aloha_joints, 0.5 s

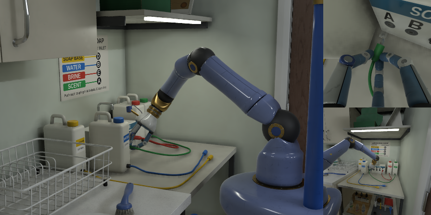R joints 4 50 -32 82 72 65 31, 664 -105 958, 42 47 -78, 2 -86 -50, 10, tips 0 -16 149, 7 10 147, -6 10 146. Torso joints 549. Camera -163 1237 1389, 45 -88 -17, -89 -45 -1
[0.074, 0.864, -0.550, 1.423, 1.256, 1.135, 0.543, 0.07, 0.000, -0.016, 0.149, 0.007, 0.010, 0.147, -0.006, 0.010, 0.146, 0.549]

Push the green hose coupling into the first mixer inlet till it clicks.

[0.071, 0.897, -0.534, 1.393, 1.275, 1.108, 0.547, 0.09, 0.000, 0.016, 0.128, -0.004, -0.013, 0.134, 0.003, -0.013, 0.134, 0.549]
